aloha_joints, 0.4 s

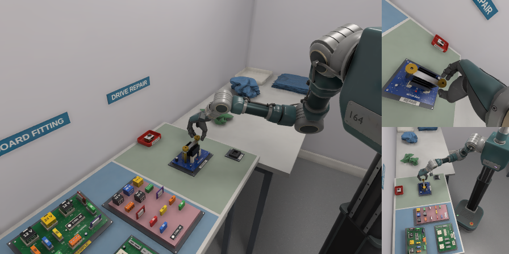R joints -26 24 36 112 13 -70 34, 306 -514 102, -2 -1 -100, 60 -80 0, 32, tips 15 23 124, 24 70 125, 6 71 125, -10 41 59, -22 41 54. Torso joints 890. Base. Camera 542 304 681, -21 -82 -53, -97 24 1
[-0.451, 0.413, 0.625, 1.958, 0.222, -1.218, 0.594, 0.34, 0.015, 0.023, 0.124, 0.024, 0.070, 0.125, 0.006, 0.071, 0.125, -0.010, 0.041, 0.059, -0.022, 0.041, 0.054, 0.890, 0.000, 0.000, 0.000]

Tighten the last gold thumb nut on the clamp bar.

[-0.768, 0.757, 0.650, 1.777, 1.133, -0.804, -0.304, 0.34, 0.015, 0.022, 0.124, 0.024, 0.070, 0.125, 0.006, 0.071, 0.125, -0.010, 0.041, 0.064, -0.022, 0.040, 0.058, 0.888, 0.000, 0.000, 0.000]
